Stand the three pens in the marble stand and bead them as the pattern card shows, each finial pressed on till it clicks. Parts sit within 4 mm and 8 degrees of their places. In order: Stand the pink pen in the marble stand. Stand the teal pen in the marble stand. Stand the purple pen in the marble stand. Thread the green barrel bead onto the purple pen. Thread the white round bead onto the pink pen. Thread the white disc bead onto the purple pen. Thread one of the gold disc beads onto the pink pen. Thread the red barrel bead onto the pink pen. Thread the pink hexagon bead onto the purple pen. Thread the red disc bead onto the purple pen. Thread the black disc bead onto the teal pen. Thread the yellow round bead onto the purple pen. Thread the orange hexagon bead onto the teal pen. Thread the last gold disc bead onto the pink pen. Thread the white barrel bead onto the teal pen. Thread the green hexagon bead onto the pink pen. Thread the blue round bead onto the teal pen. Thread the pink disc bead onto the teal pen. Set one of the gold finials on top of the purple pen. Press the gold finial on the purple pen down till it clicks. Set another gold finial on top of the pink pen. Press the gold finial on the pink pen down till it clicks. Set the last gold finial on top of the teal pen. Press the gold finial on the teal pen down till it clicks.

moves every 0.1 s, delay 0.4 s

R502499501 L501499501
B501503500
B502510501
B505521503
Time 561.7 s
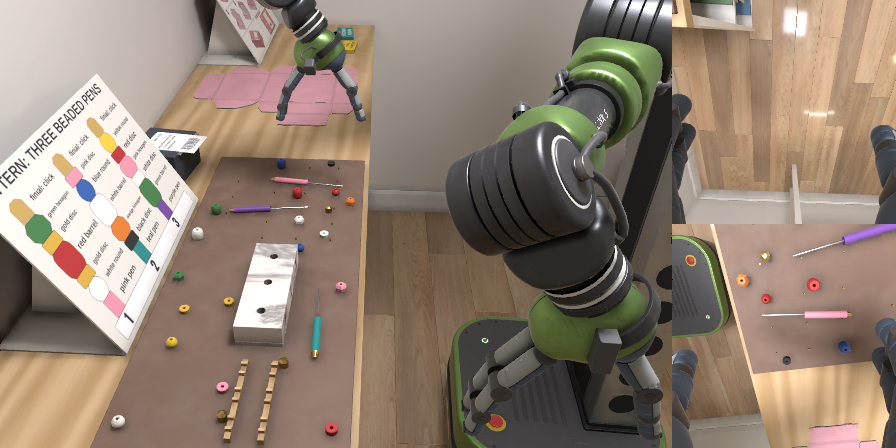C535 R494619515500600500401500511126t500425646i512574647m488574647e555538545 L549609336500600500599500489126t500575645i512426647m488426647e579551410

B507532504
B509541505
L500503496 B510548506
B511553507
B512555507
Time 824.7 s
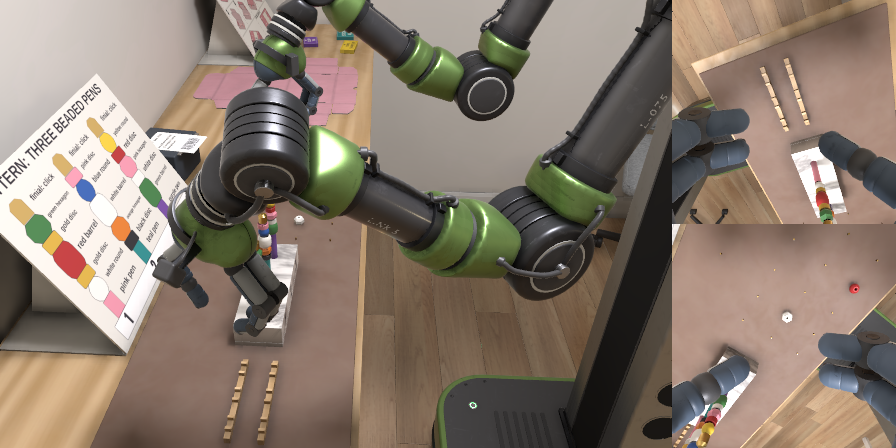C535 R478615494500600500580500560045t500469629i512530631m488530631e566605512 L471615374500600500412500548045t500532630i512470631m488470631e557603391

hold
hold
hold
hold
hold
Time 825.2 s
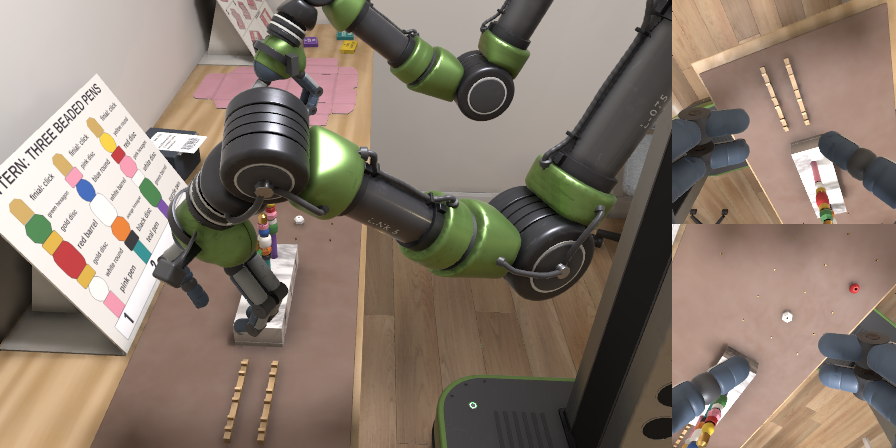C535 R478615494500600500580500560045t500469629i512530631m488530631e566605512 L471615374500600500412500548045t500532630i512470631m488470631e557603391

done
